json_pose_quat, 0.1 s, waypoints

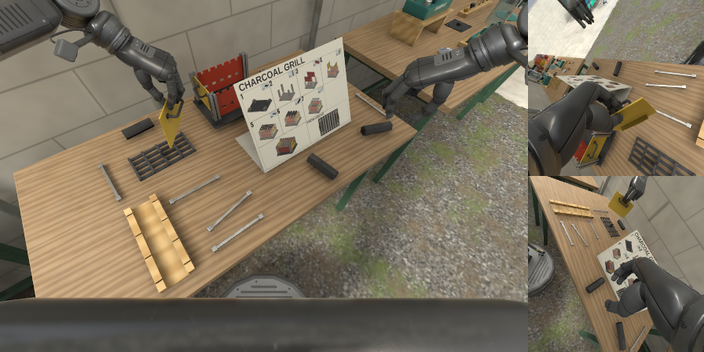R 440 -300 1103, 0 0 -100, 32 95 0, 40, tips 15 19 124, 23 74 126, 7 74 125, -10 41 67, -21 39 60. L 500 228 1080, 0 4 -100, 0 100 4, 0, tips 15 -40 124, 25 -53 125, 7 -54 125, -10 -43 56, -22 -42 51. Base. Head 0 58. Camera 61 0 1457, 53 0 -85, 0 -100 0
{"right": {"position": [0.440, -0.300, 1.103], "rotation": [0.000, -0.160, -0.987, -0.001], "gripper": 0.040, "thumb": [0.015, 0.019, 0.124], "index": [0.023, 0.074, 0.126], "middle": [0.007, 0.074, 0.125], "ring": [-0.010, 0.041, 0.067], "little": [-0.021, 0.039, 0.060]}, "left": {"position": [0.500, 0.228, 1.080], "rotation": [0.000, -0.002, -1.000, -0.022], "gripper": 0.000, "thumb": [0.015, -0.040, 0.124], "index": [0.025, -0.053, 0.125], "middle": [0.007, -0.054, 0.125], "ring": [-0.010, -0.043, 0.056], "little": [-0.022, -0.042, 0.051]}, "base": [0.000, 0.000, 0.000], "head": [0.001, 1.013]}

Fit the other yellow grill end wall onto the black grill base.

{"right": {"position": [0.439, -0.299, 1.103], "rotation": [0.001, -0.154, -0.988, -0.001], "ring": [-0.010, 0.041, 0.065], "little": [-0.021, 0.040, 0.058]}, "left": {"position": [0.499, 0.229, 1.081], "rotation": [0.001, -0.005, -1.000, -0.022], "thumb": [0.017, -0.057, 0.118], "index": [0.022, -0.045, 0.122], "middle": [0.006, -0.046, 0.121], "ring": [-0.011, -0.043, 0.056]}, "base": [0.005, -0.002, 0.000]}
